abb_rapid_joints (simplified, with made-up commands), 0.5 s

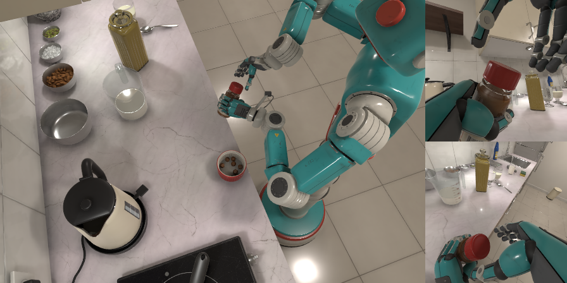R joints 102 12 -92 107 62 -89 154, 352 61 1118, 21 54 -81, 70 -66 -26, 57, tips 9 -3 82, 14 64 83, 3 64 83, -8 64 80, -18 64 70. L joints 30 45 -63 120 -51 -63 137, 388 94 1057, 83 -43 -36, -56 -56 -61, 12, tips 15 -15 79, 13 -38 80, 3 -36 80, -8 -39 79, -18 -46 72. Torso joints 462. Camera 182 581 1807, 21 -40 -89, -90 -44 -1
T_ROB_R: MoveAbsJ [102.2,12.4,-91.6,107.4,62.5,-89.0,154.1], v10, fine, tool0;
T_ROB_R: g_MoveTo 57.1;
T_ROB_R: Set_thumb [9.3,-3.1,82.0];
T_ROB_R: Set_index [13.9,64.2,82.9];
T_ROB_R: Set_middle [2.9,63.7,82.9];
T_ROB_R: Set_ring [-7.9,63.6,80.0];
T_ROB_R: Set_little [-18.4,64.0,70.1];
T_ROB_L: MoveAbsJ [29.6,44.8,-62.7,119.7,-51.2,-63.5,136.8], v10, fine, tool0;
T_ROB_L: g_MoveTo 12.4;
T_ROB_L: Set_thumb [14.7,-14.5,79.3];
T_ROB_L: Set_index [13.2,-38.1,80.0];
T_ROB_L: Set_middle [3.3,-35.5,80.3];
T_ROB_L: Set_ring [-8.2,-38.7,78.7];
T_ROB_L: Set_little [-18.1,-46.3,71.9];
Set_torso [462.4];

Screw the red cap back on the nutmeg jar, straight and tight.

T_ROB_R: MoveAbsJ [107.2,29.2,-87.6,120.4,69.2,-90.5,149.2], v150, fine, tool0;
T_ROB_R: g_MoveTo 55.6;
T_ROB_R: Set_thumb [10.3,-1.8,82.1];
T_ROB_R: Set_index [13.9,63.4,82.7];
T_ROB_R: Set_middle [2.8,63.5,82.9];
T_ROB_R: Set_ring [-7.9,63.8,80.0];
T_ROB_R: Set_little [-18.2,64.1,70.3];
T_ROB_L: MoveAbsJ [25.0,36.5,-54.3,105.3,-51.5,-66.8,158.0], v150, fine, tool0;
T_ROB_L: g_MoveTo 0.0;
T_ROB_L: Set_thumb [17.9,-54.6,55.2];
T_ROB_L: Set_index [12.5,-17.9,69.5];
T_ROB_L: Set_middle [3.3,-34.5,79.3];
T_ROB_L: Set_ring [-7.8,-34.8,76.8];
T_ROB_L: Set_little [-17.7,-45.0,71.9];
